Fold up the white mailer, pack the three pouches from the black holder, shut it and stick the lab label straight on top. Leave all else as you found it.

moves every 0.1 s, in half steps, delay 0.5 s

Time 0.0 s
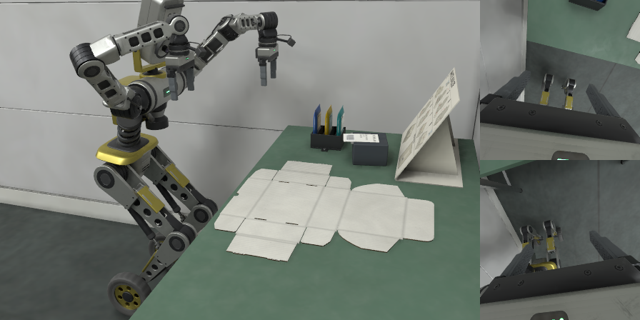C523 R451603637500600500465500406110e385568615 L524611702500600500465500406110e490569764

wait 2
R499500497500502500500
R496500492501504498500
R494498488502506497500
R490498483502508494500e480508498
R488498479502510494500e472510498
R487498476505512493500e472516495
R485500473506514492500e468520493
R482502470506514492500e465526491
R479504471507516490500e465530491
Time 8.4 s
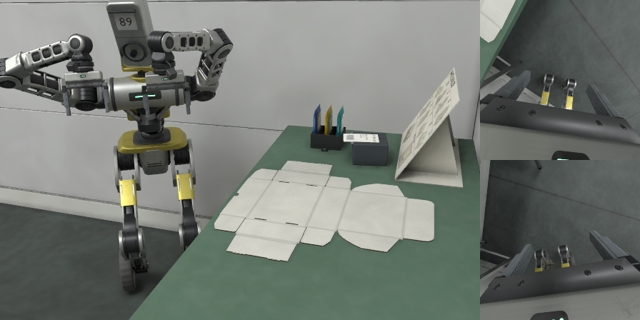C523 R375613630505595470401500485110e305584658 L442611609500600500401500484110e480569670

B550500500
B554500500
B559500500
B563500500
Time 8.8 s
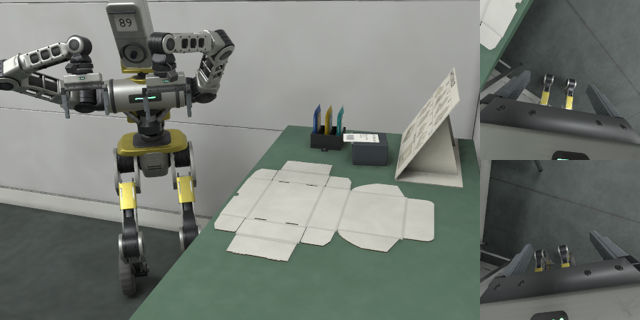C523 R377613621505595470401500485110e306584649 L444611601500600500401500484110e481569661

B566500500
B568500500
B569500500
B569500500
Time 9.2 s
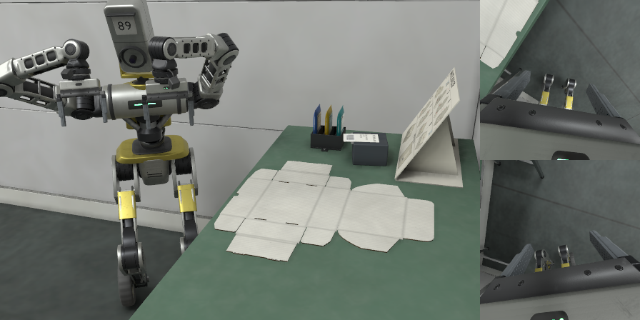C523 R380613600505595470401500485110e310584628 L447611579500600500401500484110e485569640

B569500500
B567500500
B564500500
B561500501
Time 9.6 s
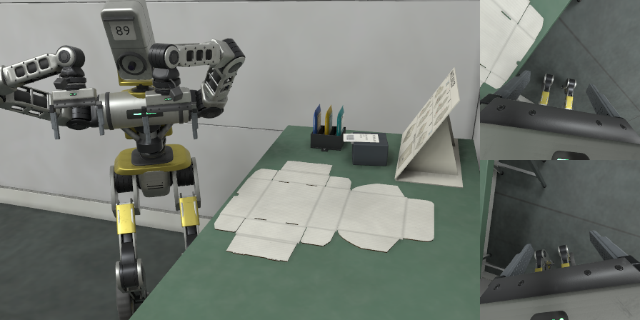C523 R385613571505595470401500485110e314584599 L452611551500600500401500484110e489569611

B557500501
B551500500
B545500500
B539500500
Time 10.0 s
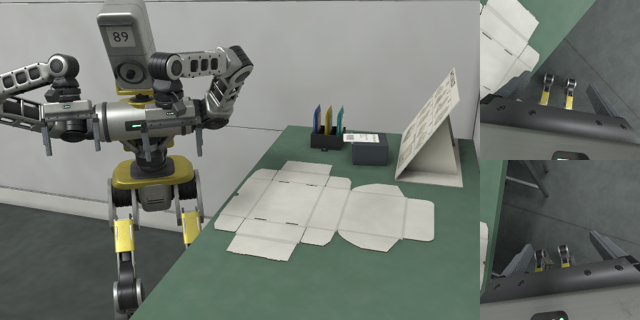C523 R390613541505595470401500485110e319584569 L457611520500600500401500484110e494569581

B533500500
B526500500
B517500500
B509500500
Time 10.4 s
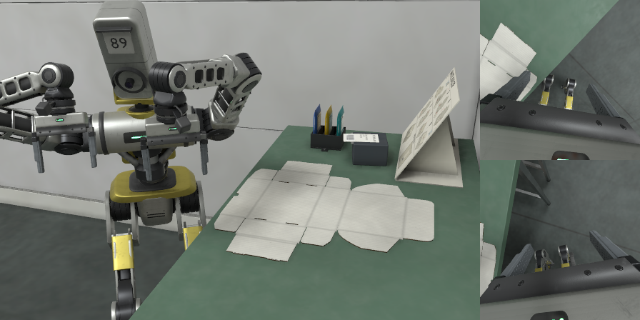C523 R394613513505595470401500484110e324584539 L461611493500600500401500484110e499569551

B503500502
B500500507
B499500516
B500500526
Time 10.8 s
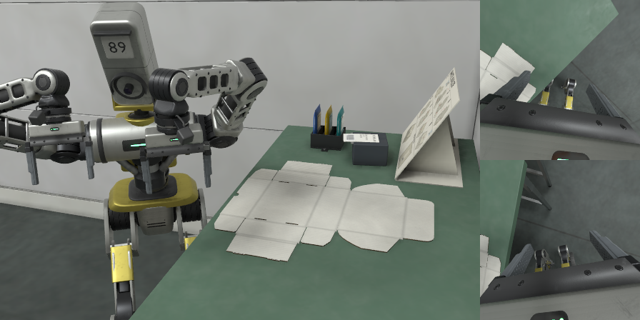C523 R397613500505595470401500484110e326584527 L464611479500600500401500484110e501569539

R503500499500498500500 L502500501 B501500535
L503500499 B501500543
B500500551
L502500501 B500500558
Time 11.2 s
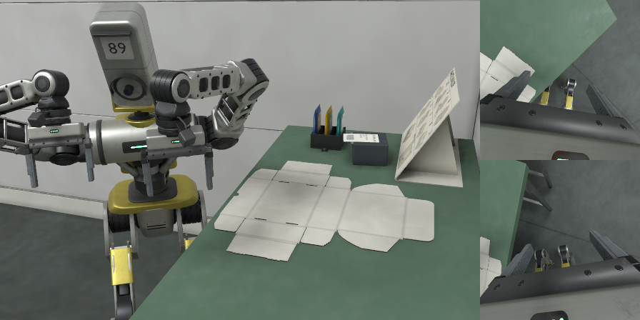C523 R398613498505595470401500483110e327584525 L465611479500600500401500483110e502569539

B500500564
B500500569
B500500573
L502500501 B500500576
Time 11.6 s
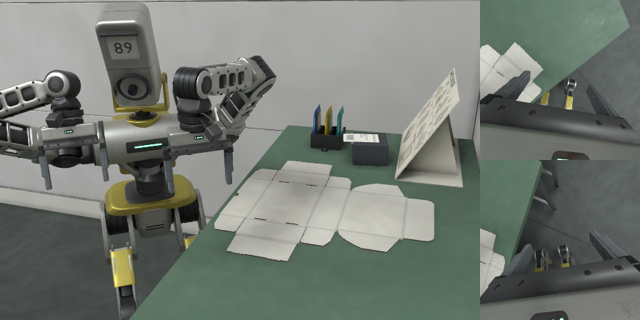C523 R408613496509595471404500473110e335584516 L477611483500600500404500473110e507569548

B500500578
B500500580
B500500580
B500500578
